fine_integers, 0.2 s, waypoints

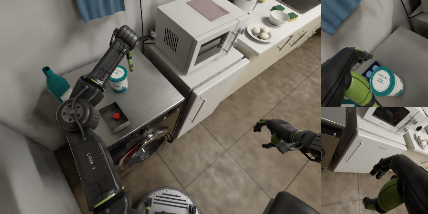R 398 -224 224, -1 -1 -100, 97 25 -1, 50, tips 15 14 124, 24 79 125, 6 79 126, -10 40 66, -21 40 59. L 670 380 253, 2 1 -100, -84 -54 -2, 96, tips 15 21 118, 20 -112 122, 4 -115 120, -12 -116 116, -28 -112 97. Camera 111 189 812, 51 0 -86, 13 -99 8
39833,-22382,22391,-19283,-24782,153,4990,1544,1439,12420,2385,7915,12528,582,7943,12563,-990,4002,6576,-2102,3956,5902,67019,38039,25322,-27429,14897,-150,9600,1502,2136,11796,2048,-11160,12169,360,-11536,12043,-1229,-11601,11612,-2802,-11226,9660

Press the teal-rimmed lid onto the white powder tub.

39830,-22404,22341,-19285,-24778,149,5018,1521,1359,12482,2382,7918,12525,581,7938,12566,-995,3993,6574,-2072,3959,5903,65422,33765,26911,-27475,14920,-78,9600,1495,2145,11792,2129,-11528,11898,366,-11473,12043,-1223,-11603,11608,-2826,-11310,9591
